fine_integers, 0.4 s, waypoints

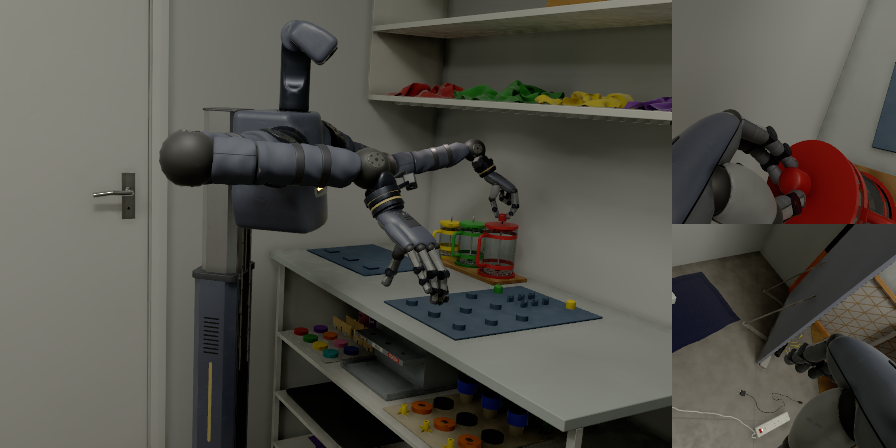R 398 -442 240, 0 0 -100, 87 -50 0, 96, tips 15 -12 123, 21 106 124, 4 106 125, -13 107 122, -28 104 102. L 567 643 210, 1 1 -100, -100 2 -1, 15, tips 17 -33 123, 23 -65 125, 5 -61 124, -10 -43 56, -22 -41 51. Base. Camera 496 -1617 565, -20 96 -19, 98 21 5
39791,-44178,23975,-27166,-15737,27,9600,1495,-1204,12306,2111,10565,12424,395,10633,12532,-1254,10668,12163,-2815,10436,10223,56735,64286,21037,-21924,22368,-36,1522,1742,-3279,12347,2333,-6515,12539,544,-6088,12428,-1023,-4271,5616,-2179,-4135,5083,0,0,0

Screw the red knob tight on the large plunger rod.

39938,-44047,23985,-27168,-15738,62,9600,1492,-1200,12307,2112,10562,12425,393,10631,12533,-1256,10666,12164,-2816,10434,10224,56768,64046,19926,-18724,25206,23,0,1246,-6383,10944,2088,-4529,11829,563,-4691,11830,-1037,-4297,5608,-2136,-4136,5072,-6,2,4
